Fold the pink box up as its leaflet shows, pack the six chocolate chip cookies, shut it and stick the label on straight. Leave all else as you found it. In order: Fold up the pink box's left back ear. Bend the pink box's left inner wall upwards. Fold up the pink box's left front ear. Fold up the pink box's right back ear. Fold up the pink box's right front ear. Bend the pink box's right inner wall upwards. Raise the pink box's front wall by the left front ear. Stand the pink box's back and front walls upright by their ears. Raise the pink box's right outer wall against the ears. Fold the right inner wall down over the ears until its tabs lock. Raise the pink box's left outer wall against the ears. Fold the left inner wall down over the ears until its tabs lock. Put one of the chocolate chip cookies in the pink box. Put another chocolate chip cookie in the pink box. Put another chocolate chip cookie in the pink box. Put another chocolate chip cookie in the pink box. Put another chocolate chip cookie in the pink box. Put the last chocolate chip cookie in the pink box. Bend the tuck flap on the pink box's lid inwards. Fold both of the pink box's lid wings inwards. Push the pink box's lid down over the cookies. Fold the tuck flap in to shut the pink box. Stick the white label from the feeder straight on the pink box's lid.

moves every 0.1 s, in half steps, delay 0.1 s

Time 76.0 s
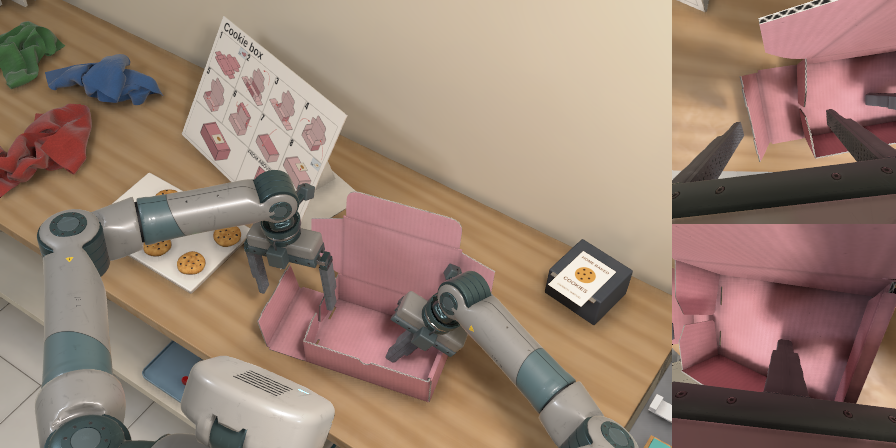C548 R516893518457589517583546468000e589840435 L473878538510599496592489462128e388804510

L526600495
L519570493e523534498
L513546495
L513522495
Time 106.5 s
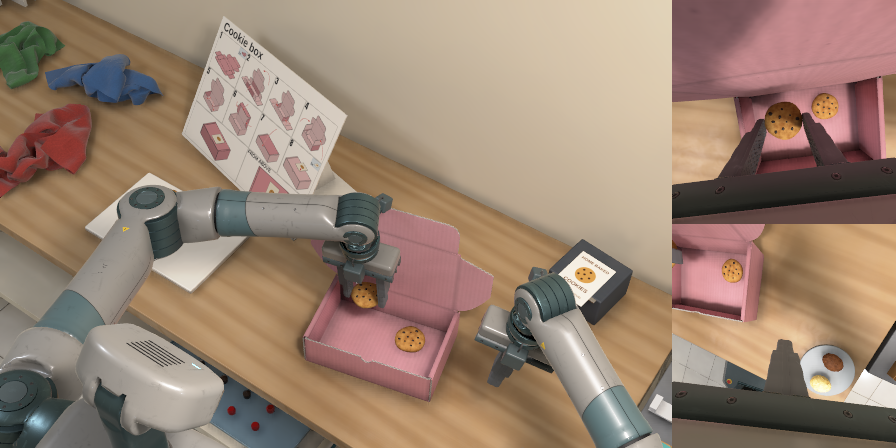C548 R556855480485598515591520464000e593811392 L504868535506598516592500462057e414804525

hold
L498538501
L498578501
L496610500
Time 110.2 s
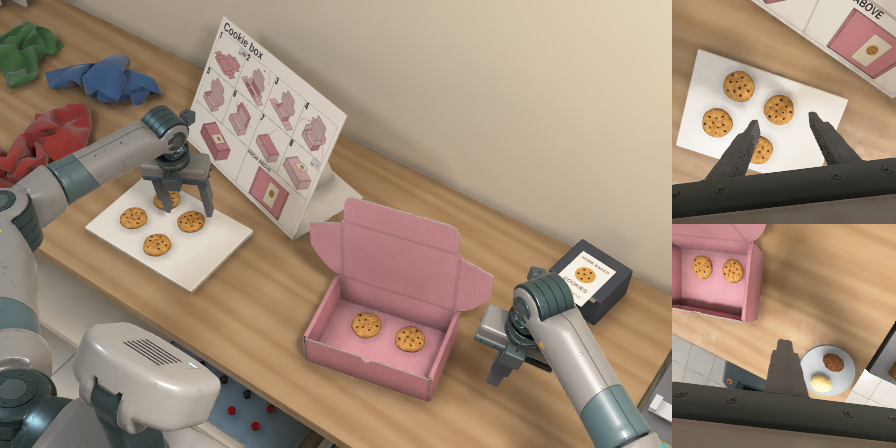C548 R556855480485598515591520463000e593811392 L414878600503599516599500484076e355804525

hold
hold
L494530507
L489560515
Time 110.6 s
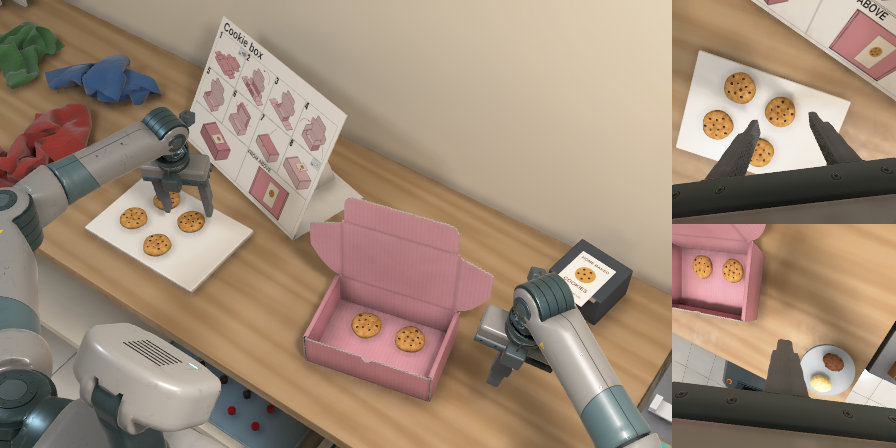C548 R556855480485598515591520464000e593811392 L414879600503598517599500484076e355804525

L488574513
L494560507
L498534501
hold
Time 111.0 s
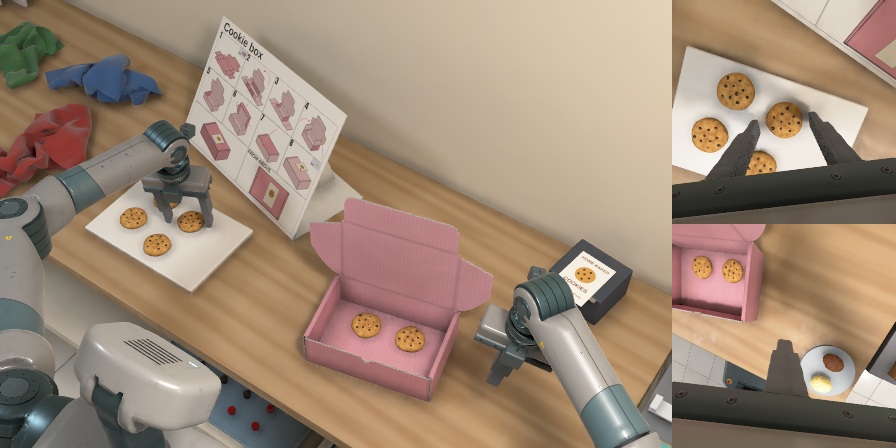C548 R556855480485598515591520464000e593811392 L413890602503599517599500484076e358810525

hold
L501498497500500500497
hold
L499498498500500500497
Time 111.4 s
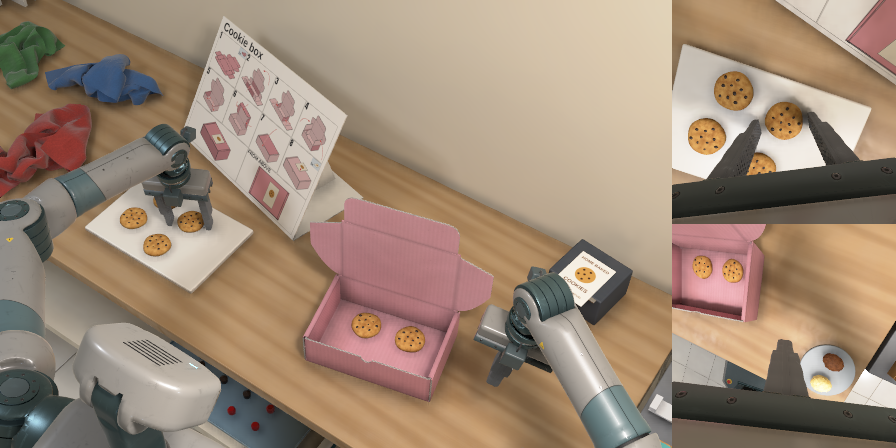C548 R556855480485598515591520464000e593811392 L413890602503599517599500484073e358810525

hold
L499498498502500499497
hold
L499498498500500500497
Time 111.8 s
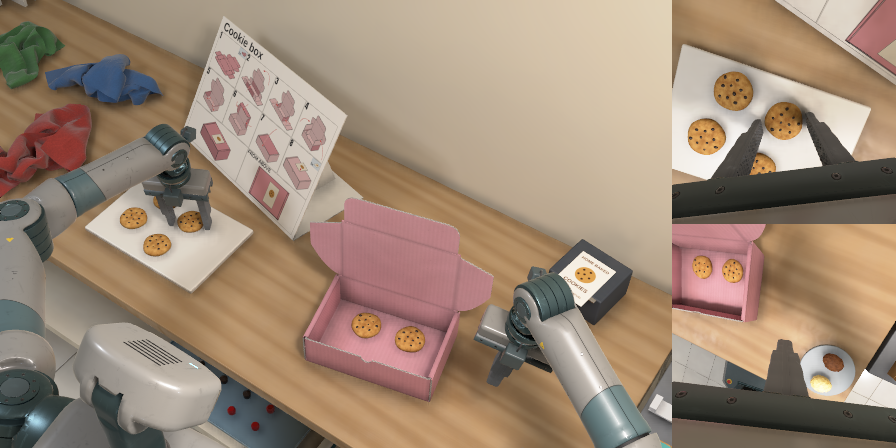C548 R556855480485598515591520464000e593811392 L413890602503598517599500484067e358810525

hold
L499498498500500500497
hold
L499498498500500500497
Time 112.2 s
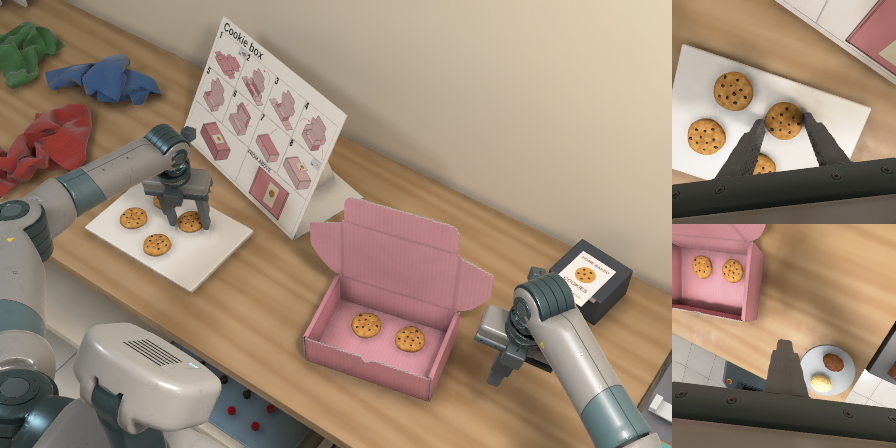C548 R556855480484598515591520464000e593811392 L413890602503598517599500484061e358810525

hold
L499498498500500500497
hold
hold
hold
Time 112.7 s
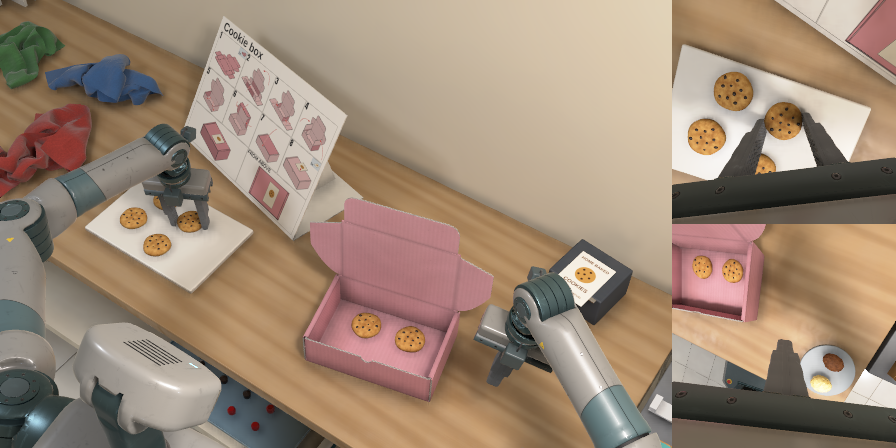C548 R556855480485598515591520464000e593811392 L413890602503598517599500484057e358810525

L500442496
L504388488
L523356464500502500500e478434504
L542372431500504500500
L577416403500506500500
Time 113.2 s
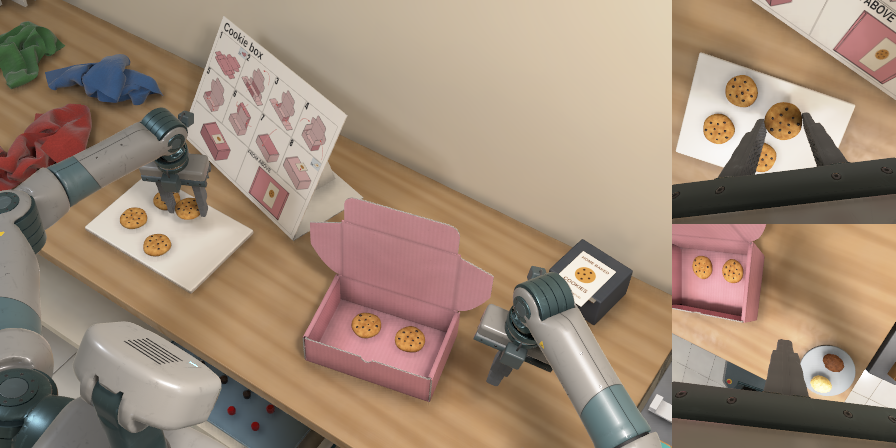C548 R556855480484598515591520464000e593811392 L414876600503598518599500484057e355804525

L600454390498506501500
L616484382498508501500
L618494377498508501500e547506512
L611498369497508499500e545506511
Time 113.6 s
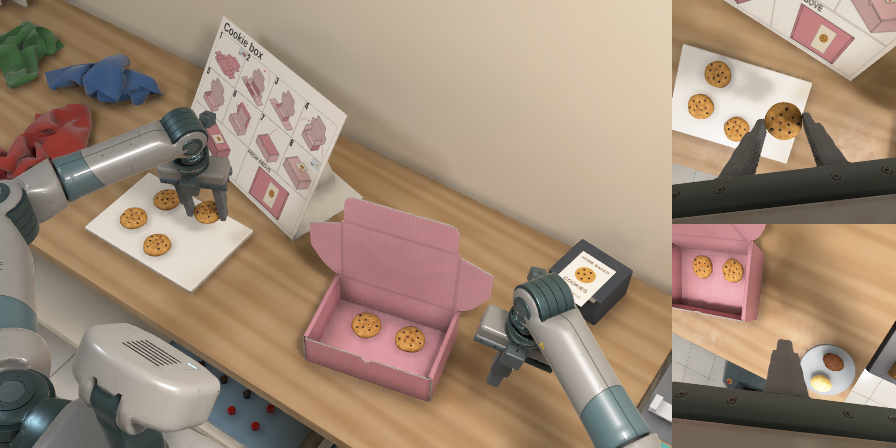C548 R556855480484598515591520463000e593811392 L432865581503598518598501479057e357800526

L604500361497508499500e547506510
L599500358497508499500e560510512
L599500360498508501500e571512512
L606502366498508501500e588516512
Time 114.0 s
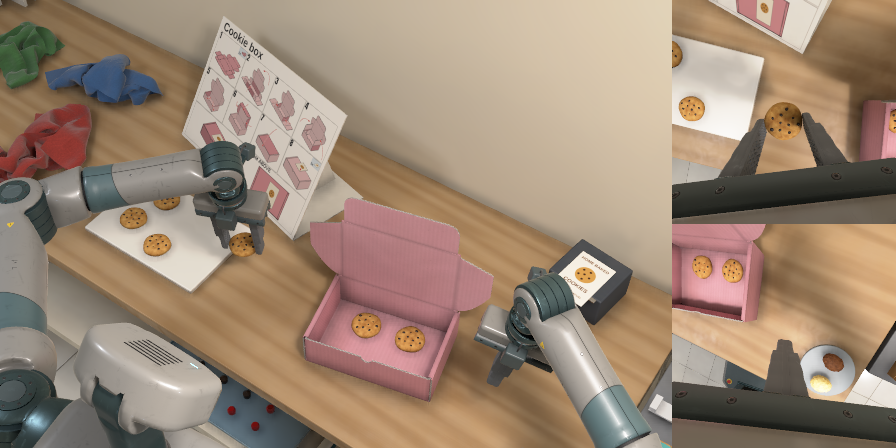C548 R556855480485598515591520464000e593811392 L450865558504598518597500475057e365801528

L613502374498508501500e602514511
L622504382497510499500e622512508
L629504390497510499500
L638504401497508499500
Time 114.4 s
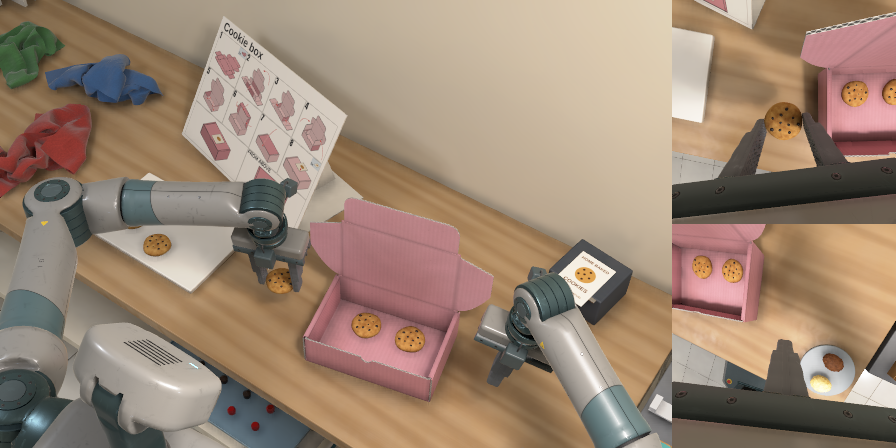C548 R556855480484598515591520463000e593811392 L470866537505598517595500470057e384803529

L642504413500508500500
L648504421500508500500
L650506427499508498500e656502465
L651506431499508498500
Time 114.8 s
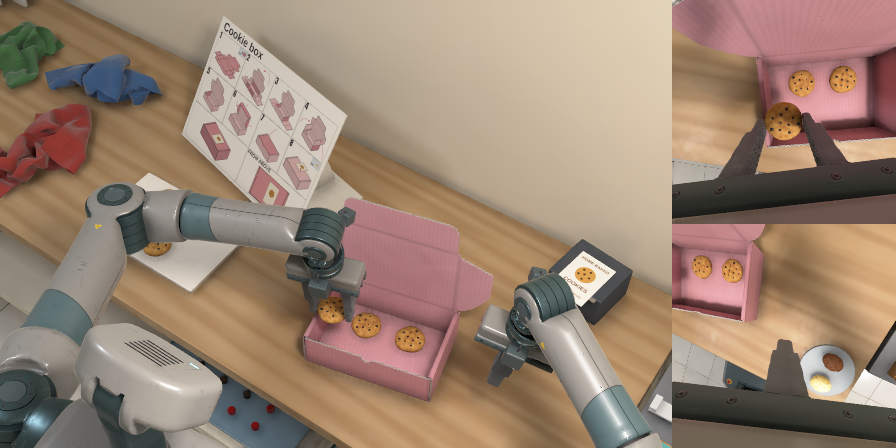C548 R556855480484598515591520464000e593811392 L495867522505599516594501465057e411805526

L643504436501508497500
L598502455
L549500477
hold
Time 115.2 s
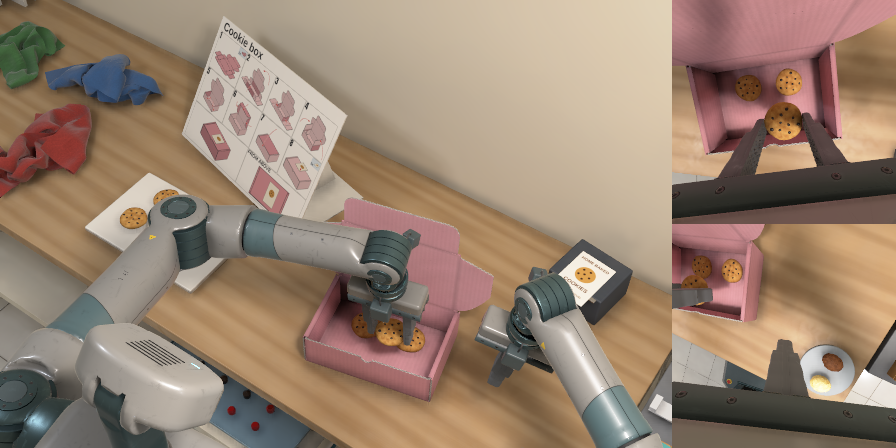C548 R556855480484598515591520464000e593811392 L518868512506599516592501462057e430805519

hold
hold
hold
hold
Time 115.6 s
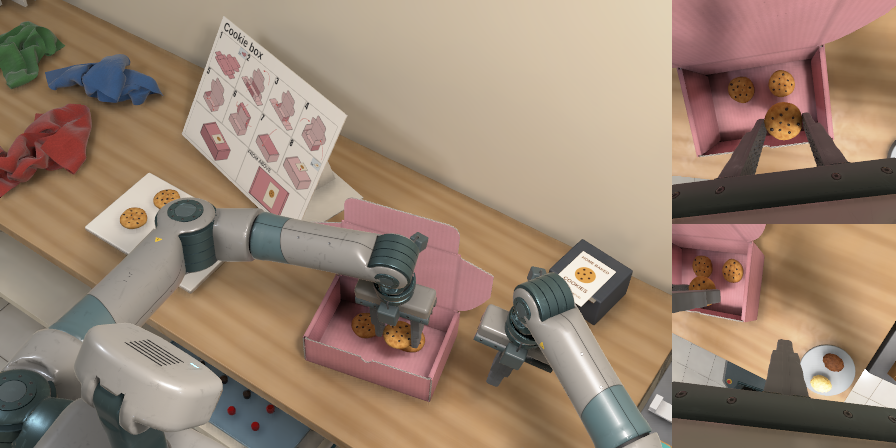C548 R556855480485598515591520464000e593811392 L518868512507598516592500462057e430805519

L497538499
L496578500
L496610500
L497608499e501560485
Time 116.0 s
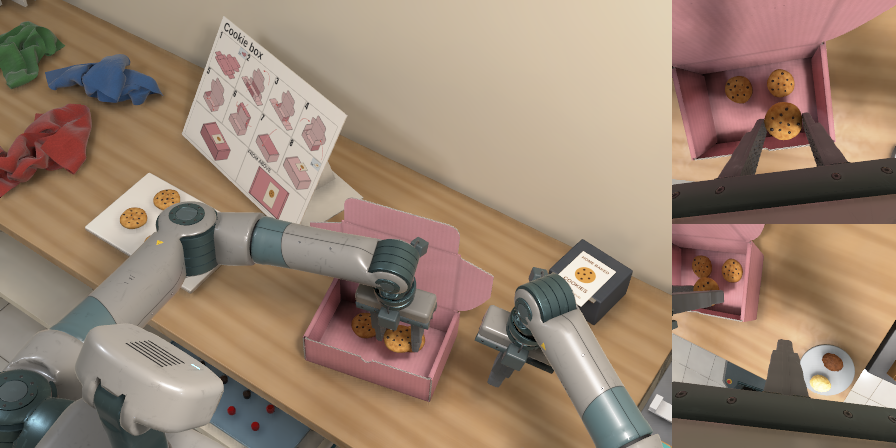C548 R556855480484598515591520463000e593811392 L518876512506598516592500462057e430811517

L497588499
L497562499
L497534499
L497516499500500500513
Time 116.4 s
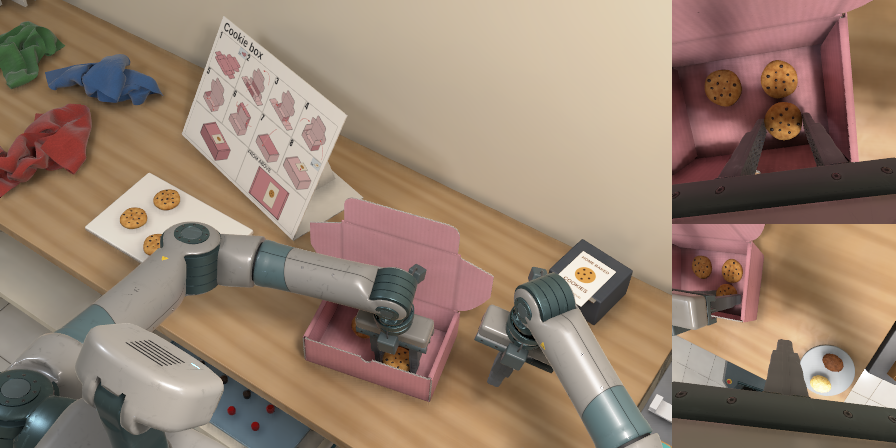C548 R556855480484598515591520464000e593811392 L518890512506598516592500462057e430817516

hold
hold
hold
hold
hold
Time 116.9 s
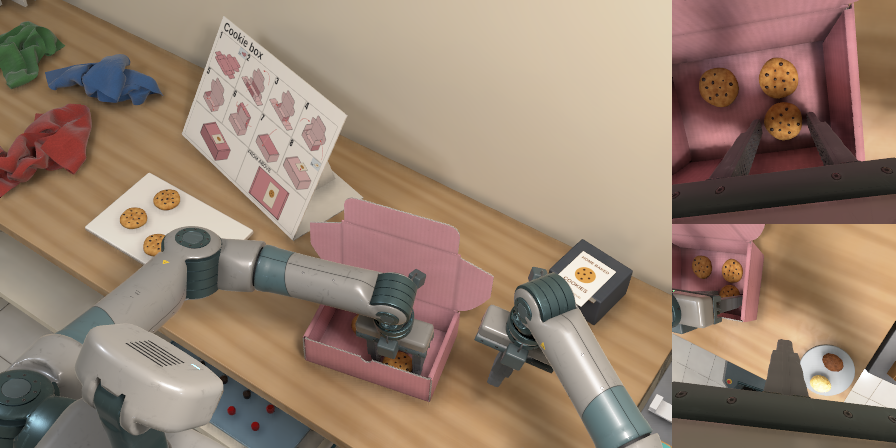C548 R556855480484598515591520464000e593811392 L518893512506599516592500462070e430819515

L497498499
hold
L496498500
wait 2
L497458499
L496416500
L487372505e491430522
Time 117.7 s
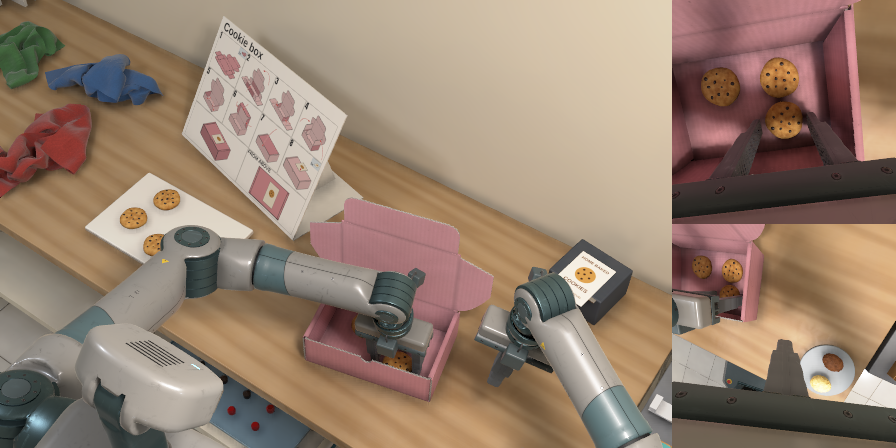C548 R556855480484598515591520464000e593811392 L518887512506598516592500462070e430816516

L467366510e476426528
L431390528500500500500e439440538
L392428543e399464544
L362464558e366484546
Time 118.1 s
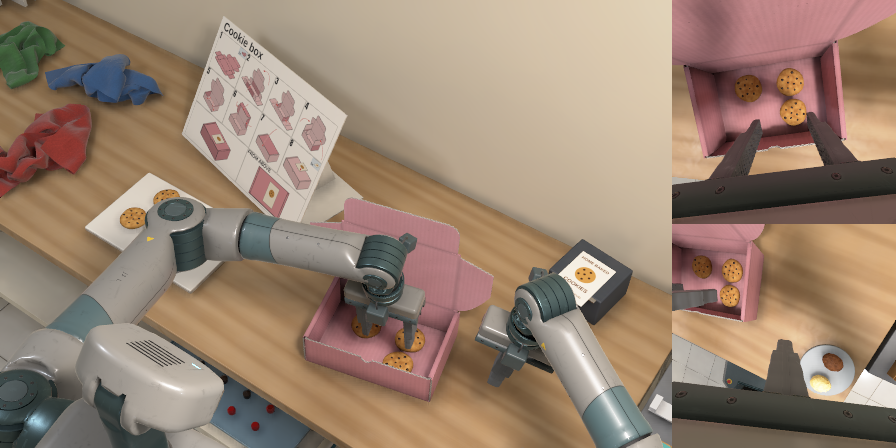C548 R556855480484598515591520464000e593810392 L511869515507598516592500461070e425806520

L347482564e351490541
L342492568e343496531
L345494571498498501500e348492521
L352496583498494501500
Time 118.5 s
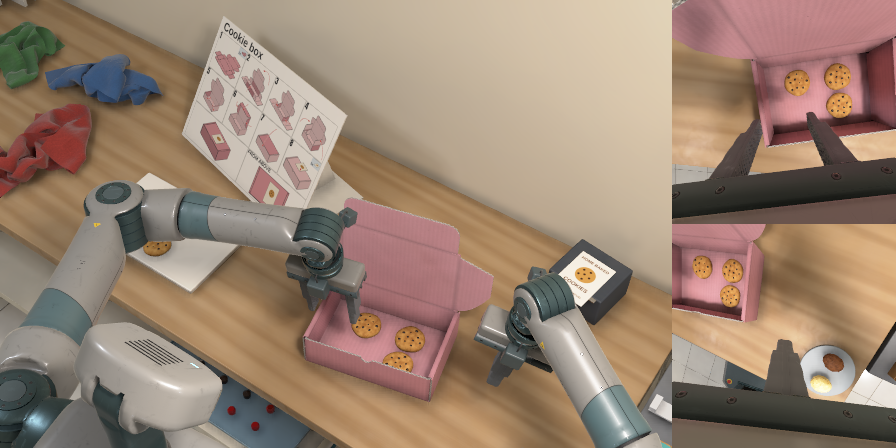C548 R556855480484598515591520464000e593811392 L483865527507598516592500461070e394804529

L361498597501488502500
L367498607501486502500
L368500609501484502503
L365500606500484500500e387490485
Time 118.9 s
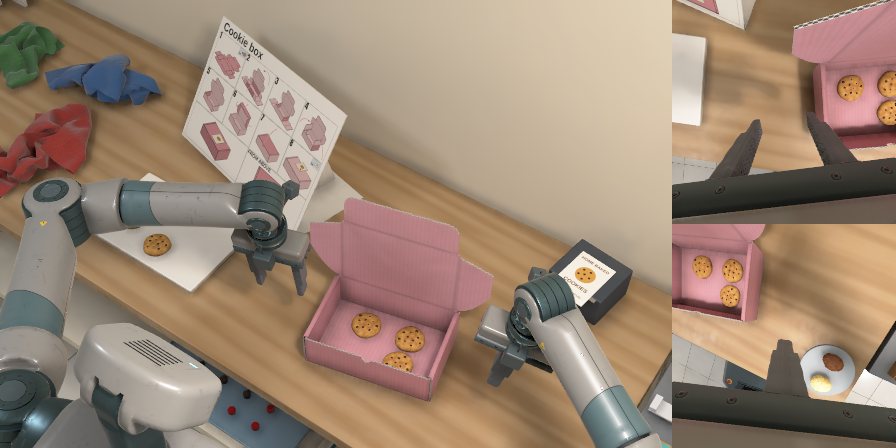C548 R556855480484598515591520464000e593811392 L462865543506598517594500467070e376803529

L363500601500484500500e392486481
L359500596500484500500
L356500590500486500500
L352502585501486502500
